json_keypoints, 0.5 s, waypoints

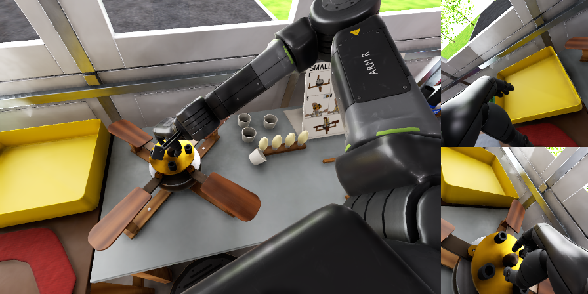R 441 -67 171, 8 3 -100, 90 43 8, 19, tips 14 23 124, 15 70 125, 7 43 74, -10 40 66, -22 39 59. L 446 351 325, 0 0 -100, -100 0 0, 96, tips 15 12 123, 21 -106 124, 4 -106 125, -13 -107 122, -28 -104 102. Base. Head -28 52. Camera 61 -34 641, 54 -29 -79, -47 -88 0
{"right": {"points": [431.4, -70.4, 291.0, 423.2, -75.1, 169.8, 457.9, -58.4, 173.0], "thumb": [14.4, 23.2, 123.8], "index": [15.3, 70.2, 125.0], "middle": [6.7, 43.5, 74.4], "ring": [-9.7, 40.2, 65.9], "little": [-21.6, 39.2, 59.3]}, "left": {"points": [446.4, 351.8, 444.6, 388.1, 351.4, 324.7, 504.1, 351.5, 324.4], "thumb": [15.0, 12.0, 123.1], "index": [21.1, -105.7, 124.2], "middle": [4.0, -106.2, 125.3], "ring": [-12.5, -106.9, 121.5], "little": [-28.1, -104.4, 102.2]}, "base": [0.0, 0.0, 0.000], "head": [-0.488, 0.909]}

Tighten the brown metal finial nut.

{"right": {"points": [433.9, -72.8, 289.3, 426.7, -77.8, 168.1, 458.2, -55.9, 171.5], "thumb": [13.9, 22.7, 123.9], "index": [15.2, 70.0, 125.0], "middle": [6.6, 43.6, 74.6], "ring": [-9.7, 40.2, 65.1], "little": [-21.4, 39.2, 59.0]}, "left": {"points": [446.7, 352.2, 444.5, 388.5, 352.0, 324.6, 504.5, 352.1, 324.4]}, "base": [0.2, 0.0, 0.000], "head": [-0.486, 0.907]}
